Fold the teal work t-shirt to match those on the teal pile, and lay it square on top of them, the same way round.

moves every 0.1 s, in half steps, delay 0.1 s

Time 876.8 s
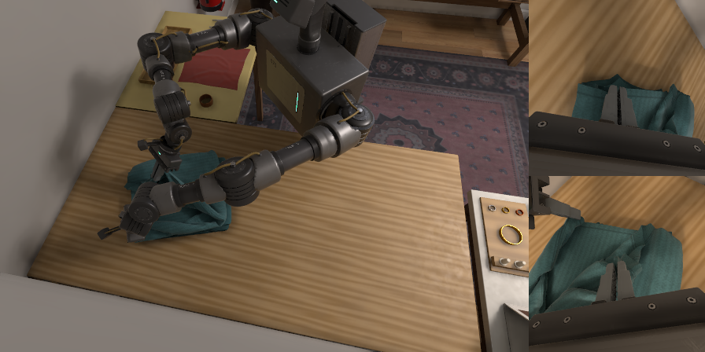C563 R398726363449576461436497577004e407667443 L380736326451584522484466593002e475673333

L501504503502500501500
hold
hold
hold
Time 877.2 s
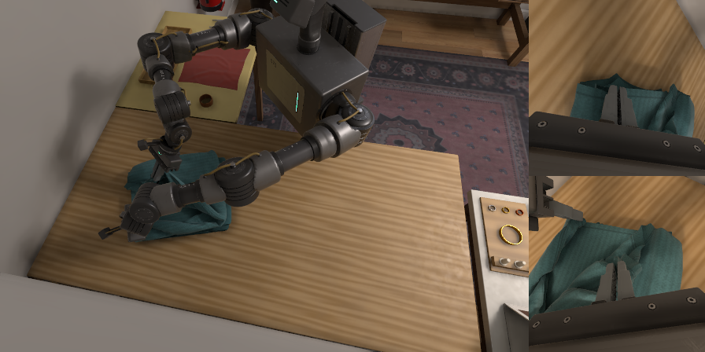C563 R398726363449576460436497577004e407667443 L380737327451584523484466593002e475673333

hold
L497502501496500500500
L496504503491500500500
L492506507489500499500
L491508509485498499500
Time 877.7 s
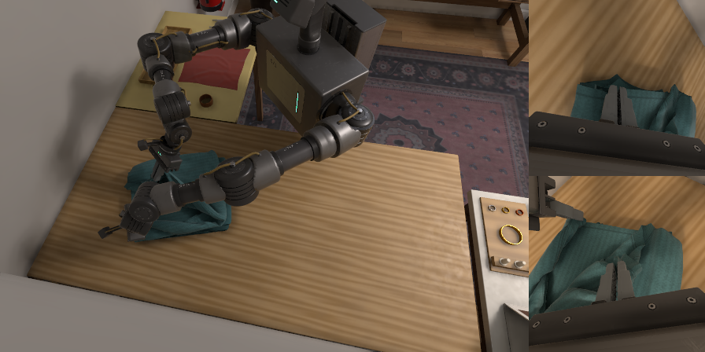C563 R398726363449576461436497577004e407667443 L379737327451585521484468593002e475673333

L490508511485498499500
L491508509484500501500
L492510507485500499500
L492512507485500499500
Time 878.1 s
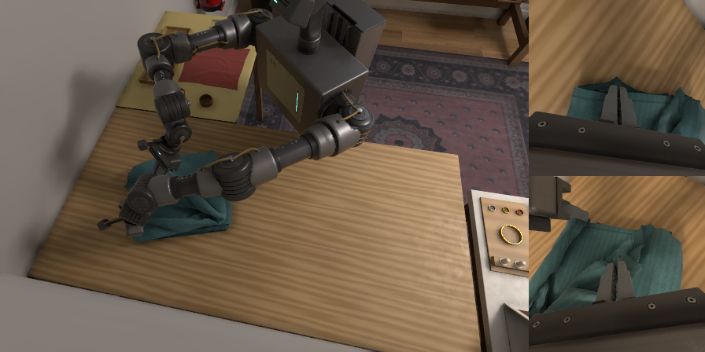C563 R398726363449576460436497577004e407667443 L378738329452587512484478596002e473672336

L491512509487500498500
L493512510489500499500
L494510508491500500500
L497510505494500499500
